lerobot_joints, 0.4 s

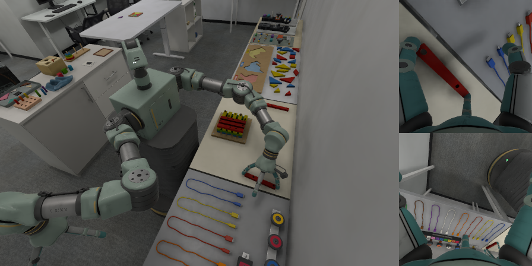R joints 105 24 66 111 26 126 -94, 165 -587 197, 0 0 -100, 0 100 0, 142, tips 0 -108 127, 96 55 129, -96 55 129. L joints 92 9 -104 54 -76 71 -74, 628 -47 32, 0 -50 -87, 0 -87 50, 142, tips 0 80 146, 82 -41 141, -79 -40 143. Torso joints 250. Base. Camera 621 -488 838, -36 55 -75, 87 49 -5
{"right_j1.pos": 105.3, "right_j2.pos": 23.9, "right_j3.pos": 65.9, "right_j4.pos": 111.1, "right_j5.pos": 25.7, "right_j6.pos": 126.2, "right_j7.pos": -94.4, "right_grip.pos": 100, "right_thumb_x.pos": 0.0, "right_thumb_y.pos": -108.1, "right_thumb_z.pos": 127.4, "right_index_x.pos": 95.7, "right_index_y.pos": 55.2, "right_index_z.pos": 128.7, "right_middle_x.pos": -95.7, "right_middle_y.pos": 55.2, "right_middle_z.pos": 128.7, "left_j1.pos": 92.1, "left_j2.pos": 8.5, "left_j3.pos": -103.8, "left_j4.pos": 53.8, "left_j5.pos": -76.1, "left_j6.pos": 71.5, "left_j7.pos": -73.9, "left_grip.pos": 100, "left_thumb_x.pos": 0.0, "left_thumb_y.pos": 80.1, "left_thumb_z.pos": 146.3, "left_index_x.pos": 81.7, "left_index_y.pos": -41.3, "left_index_z.pos": 141.0, "left_middle_x.pos": -79.1, "left_middle_y.pos": -39.5, "left_middle_z.pos": 143.0, "t1.pos": 250.2, "forward.pos": 0.0, "left.pos": 0.0, "turn_left.pos": 0.0}

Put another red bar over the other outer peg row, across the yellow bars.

{"right_j1.pos": 105.3, "right_j2.pos": 23.9, "right_j3.pos": 65.9, "right_j4.pos": 111.1, "right_j5.pos": 25.7, "right_j6.pos": 126.1, "right_j7.pos": -94.4, "right_grip.pos": 100, "right_thumb_x.pos": 0.0, "right_thumb_y.pos": -108.8, "right_thumb_z.pos": 126.7, "right_index_x.pos": 95.9, "right_index_y.pos": 55.4, "right_index_z.pos": 128.4, "right_middle_x.pos": -95.9, "right_middle_y.pos": 55.4, "right_middle_z.pos": 128.4, "left_j1.pos": 96.8, "left_j2.pos": 10.3, "left_j3.pos": -103.1, "left_j4.pos": 57.2, "left_j5.pos": -75.8, "left_j6.pos": 73.5, "left_j7.pos": -70.0, "left_grip.pos": 100, "left_thumb_x.pos": 0.0, "left_thumb_y.pos": 80.5, "left_thumb_z.pos": 146.1, "left_index_x.pos": 66.4, "left_index_y.pos": -38.2, "left_index_z.pos": 147.2, "left_middle_x.pos": -63.6, "left_middle_y.pos": -36.7, "left_middle_z.pos": 149.0, "t1.pos": 250.2, "forward.pos": 0.0, "left.pos": -0.1, "turn_left.pos": 0.0}
